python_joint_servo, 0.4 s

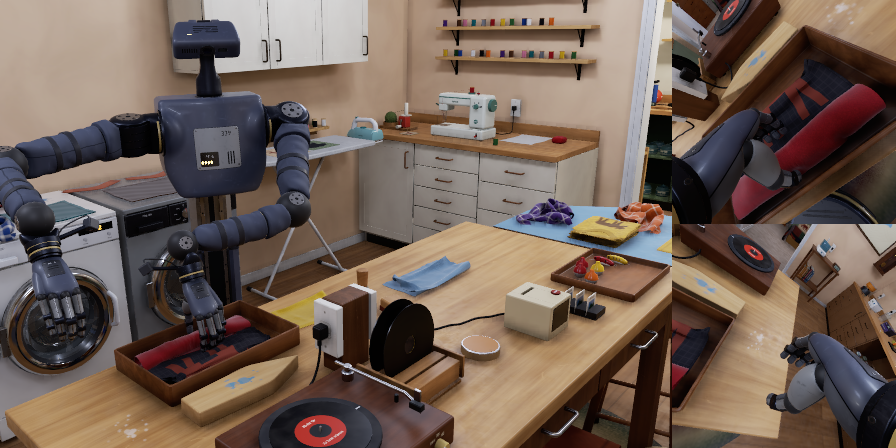R joints 80 66 -91 82 86 -43 3, 616 -405 177, 0 1 -100, 97 26 0, 60, tips 15 9 125, 21 84 125, 4 84 125, -13 85 122, -27 87 110. L joints 55 -10 -86 68 28 -90 97, 479 -147 30, -17 -6 -98, -93 -30 18, 62, tips 15 -8 124, 21 -85 125, 4 -85 125, -13 -85 121, -27 -88 109. Torso joints 816. Base. Camera 1865 -320 734, -89 34 -30, 36 93 -2
right.servo_j([1.394, 1.144, -1.582, 1.436, 1.499, -0.745, 0.046])
right.gripper.move(0.060)
right.move_thumb(0.015, 0.009, 0.125)
right.move_index(0.021, 0.084, 0.125)
right.move_middle(0.004, 0.084, 0.125)
right.move_ring(-0.013, 0.085, 0.122)
right.move_little(-0.027, 0.087, 0.110)
left.servo_j([0.955, -0.181, -1.502, 1.190, 0.484, -1.566, 1.701])
left.gripper.move(0.062)
left.move_thumb(0.015, -0.008, 0.124)
left.move_index(0.021, -0.085, 0.125)
left.move_middle(0.004, -0.085, 0.125)
left.move_ring(-0.013, -0.085, 0.121)
left.move_little(-0.027, -0.088, 0.109)
torso.move(0.816)
base.move(0.000, 0.000, 0.000)

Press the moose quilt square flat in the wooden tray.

right.move_little(-0.027, 0.086, 0.110)
left.servo_j([0.958, -0.180, -1.515, 1.214, 0.456, -1.581, 1.724])
left.move_ring(-0.013, -0.086, 0.121)
left.move_little(-0.028, -0.089, 0.109)
